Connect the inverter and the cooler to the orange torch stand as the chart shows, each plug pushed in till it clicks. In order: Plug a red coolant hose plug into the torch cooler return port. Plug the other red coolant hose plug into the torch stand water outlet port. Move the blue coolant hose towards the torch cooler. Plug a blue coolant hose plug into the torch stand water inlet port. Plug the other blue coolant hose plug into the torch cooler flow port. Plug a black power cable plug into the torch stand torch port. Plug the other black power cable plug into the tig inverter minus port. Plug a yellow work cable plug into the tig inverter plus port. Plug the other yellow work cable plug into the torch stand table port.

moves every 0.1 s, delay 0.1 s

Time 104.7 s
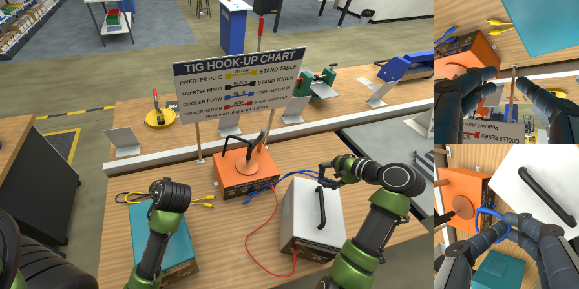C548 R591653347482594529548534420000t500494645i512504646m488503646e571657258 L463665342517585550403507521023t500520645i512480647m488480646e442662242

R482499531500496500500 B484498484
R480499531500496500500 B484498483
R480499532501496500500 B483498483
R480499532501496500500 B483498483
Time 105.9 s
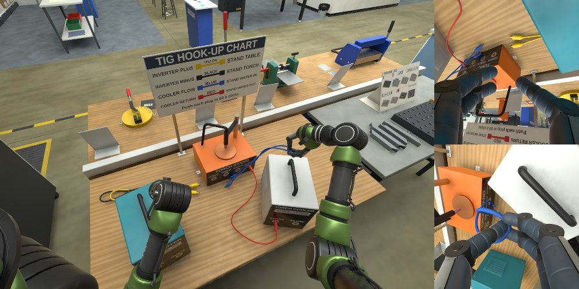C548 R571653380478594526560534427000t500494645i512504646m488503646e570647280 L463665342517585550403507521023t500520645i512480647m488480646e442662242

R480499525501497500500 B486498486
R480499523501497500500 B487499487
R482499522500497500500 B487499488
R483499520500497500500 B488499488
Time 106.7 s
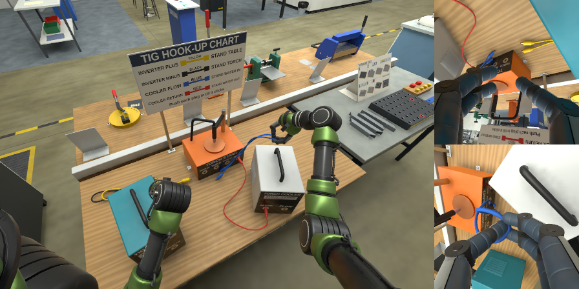C548 R559653397476594524565534432000t500494645i512504646m488503646e567638293 L463665342517585550403507521023t500520645i512480647m488480646e442662241

R492498509 B495499495
R493499506500499500500 B496499496
R495499504
B498500499
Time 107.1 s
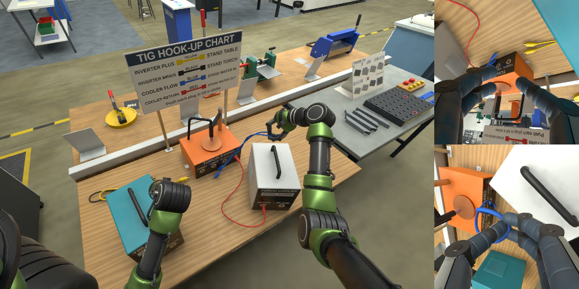C548 R556653400476594524566534433000t500494645i512504646m488503646e566637295 L463665342517585550403507521023t500520645i512480647m488480646e442662242

hold
hold
hold
hold
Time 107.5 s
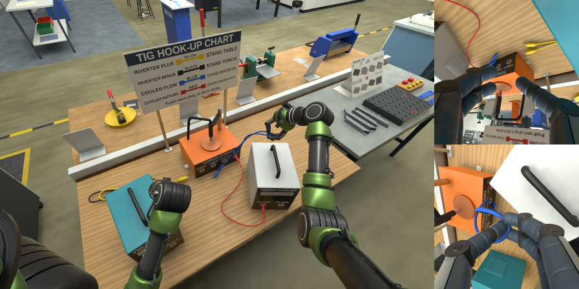C548 R556653401476594524566534433000t500494645i512504646m488503646e566636296 L463665341517585550403507521023t500520645i512480647m488480646e442661241

hold
R496499493
R491499486
R482499475
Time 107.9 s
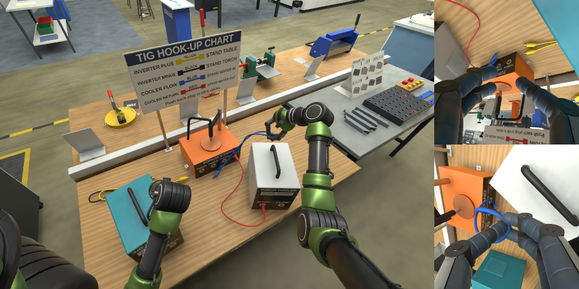C548 R555653400476594524566534433000t500494645i512504646m488503646e566637295 L463665341517585550403507522023t500520645i512480647m488480646e442661241

R475499465
R470500457
R468500454
R468501452500499500500
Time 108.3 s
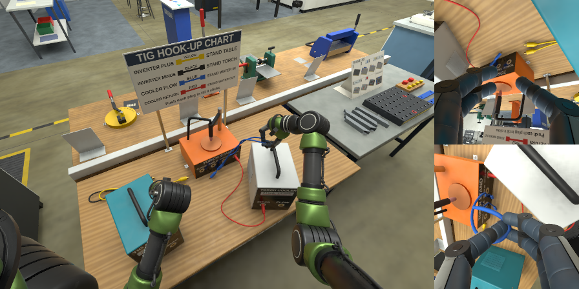C548 R545653387476594525566534433000t500494645i512504646m488503646e561646284 L463665341517585550403507522023t500520645i512480647m488480646e442661241

R470502451500498500500
R472503449499496500500
R474503449499495501500
R475504448499494501500
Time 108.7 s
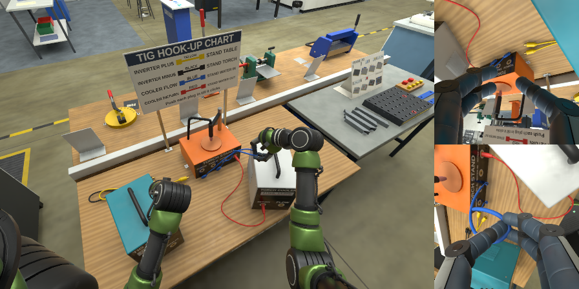C548 R537654372476594524568534435000t500494645i512504646m488503646e558652275 L463665342517585550403507522023t500520645i512480647m488480646e442662242

R476504447500494501500
R476504447500494500500
R478505448499494500500
R485510451498496499500
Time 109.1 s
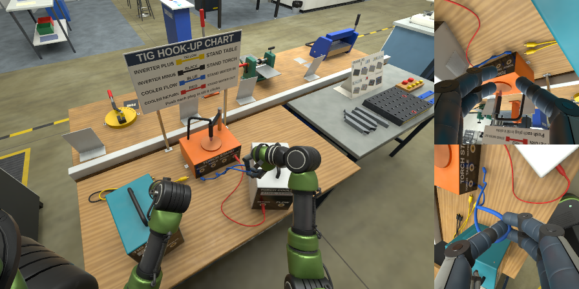C548 R528655354474594522572534440000t500494645i512504646m488503646e555657262 L463665342517585550403507522023t500520645i512480647m488480646e442662242

R494517454497499497500
R505526457495502495500
R514532461493504494500
R520535463492506493500
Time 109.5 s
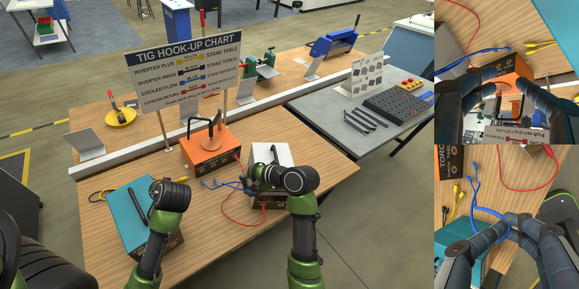C548 R526662339478596519574529439000t500494645i512504646m488503646e554661248 L463665342517585550403507522023t500520645i512480647m488480646e442662242

R522537464492506492500
R522537464492507491500
R522538463492507491500
R522537464492507491500
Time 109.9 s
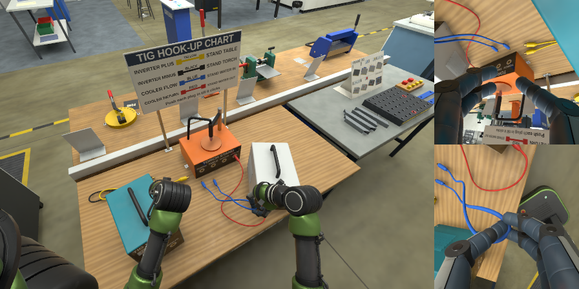C548 R535677325489599509571514431000t500494645i512504646m488503646e555662230 L463665342517585550403507522023t500520645i512480647m488480646e442662242

R522538464492506492500
R520540468493506493500
R518543471495507495500
R516547476497507496500
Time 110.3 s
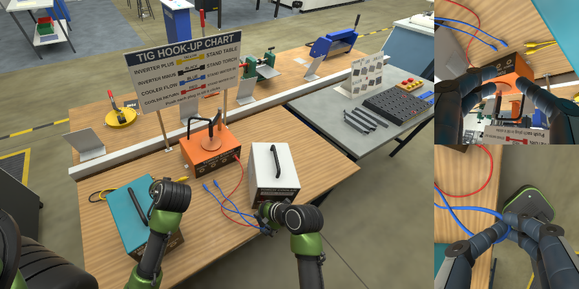C548 R542691314498600501566502425000t500494645i512504646m488503646e555661218 L463665342517585550403507522023t500520645i512480647m488480646e442662242

R514551480499507498500
R512553483500506499500
R511554484500506500500
R511553484500507500500
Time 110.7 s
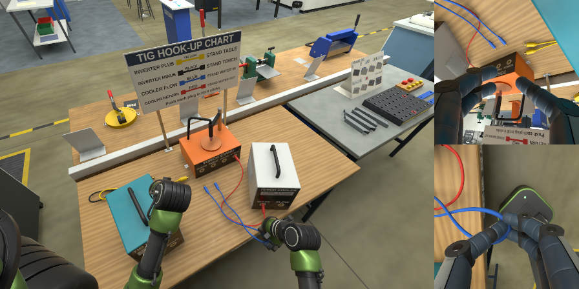C548 R546706309500600500560500420000t500494645i512504646m488503646e554659210 L463665342517585550403507522023t500520645i512480647m488480646e442662242

R511553484500507500500
R511552485501507500500
R510550486501506500500
R509544487501505499500
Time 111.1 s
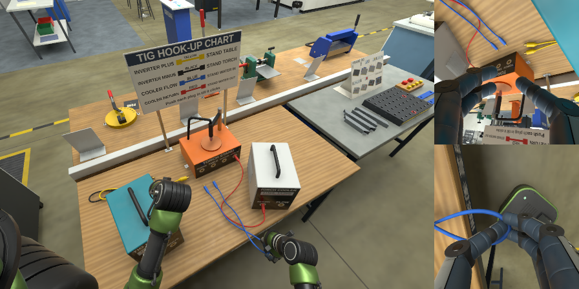C548 R551727303499600500553500415000t500494645i512504646m488503646e552657203 L463665342517585550403507522023t500520645i512480647m488480646e442662242

R507537490500505499500
R505527493
R503518495500503500500
R502509497
